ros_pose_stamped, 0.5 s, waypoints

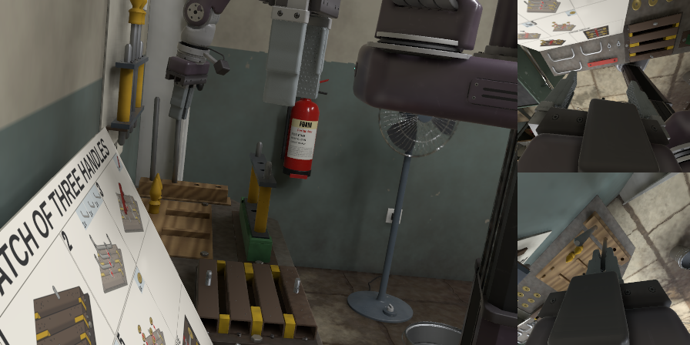R 563 -231 190, 16 -4 -99, -14 -99 2, 12. L 165 408 337, 1 0 -100, 0 -100 0, 94. Camera 33 987 386, 25 -94 -23, -95 -29 13
right_pose: {position: {x: 0.5627, y: -0.2307, z: 0.1900}, orientation: {x: 0.994, y: -0.069, z: 0.081, w: 0.016}}
right_gripper: {position: 0.0115}
left_pose: {position: {x: 0.1650, y: 0.4084, z: 0.3366}, orientation: {x: -1.000, y: 0.000, z: -0.004, w: 0.002}}
left_gripper: {position: 0.0940}

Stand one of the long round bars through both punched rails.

right_pose: {position: {x: 0.5568, y: -0.2271, z: 0.2547}, orientation: {x: 0.995, y: -0.062, z: 0.080, w: 0.013}}
right_gripper: {position: 0.0000}
